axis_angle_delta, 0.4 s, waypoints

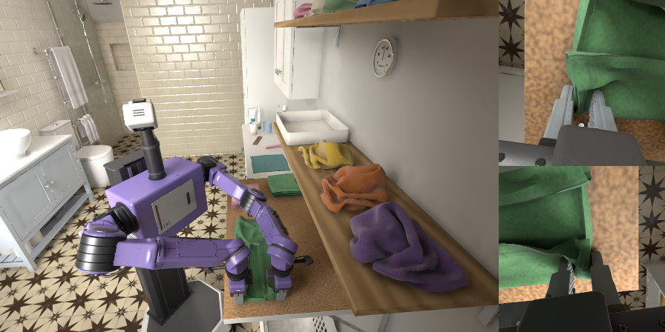R 484 -84 875, -3 5 -100, 61 -79 -6, 22. L 592 0 875, -4 5 -100, -61 79 6, 22. Base. Camera 837 -496 1647, -51 72 -47, 83 56 -3

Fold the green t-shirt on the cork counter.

right position: 0.2 -0.2 -0.5; rotation: -0.38 -0.87 0.32 0.1; gripper: 1.7
left position: 0.2 -0.1 -0.5; rotation: -0.97 -0.15 0.18 0.4; gripper: 1.7
base: 0.0 0.0 0.0
